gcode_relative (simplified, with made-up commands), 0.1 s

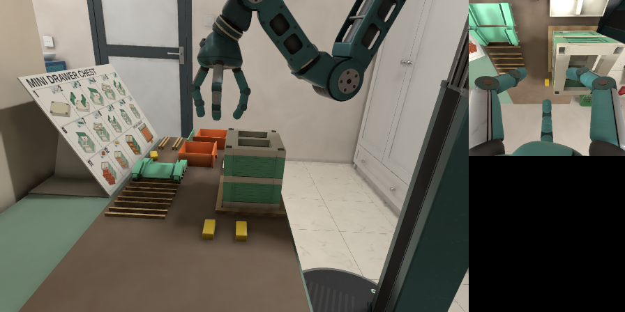R 397 240 208, -7 18 -98, -99 13 10, 74, tips 0 -46 153, 39 22 153, -39 22 153. Base. Camera 138 769 345, 35 -86 -38, -92 -40 5

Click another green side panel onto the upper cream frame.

G91 G1 X23.4 Y7.0 Z-4.8 A3.5 B1.4 C0.1 S106.4
M100 (thumb) 0.0 -5.6 0.0
M100 (index) 4.8 2.8 0.1
M100 (middle) -4.7 2.7 0.0
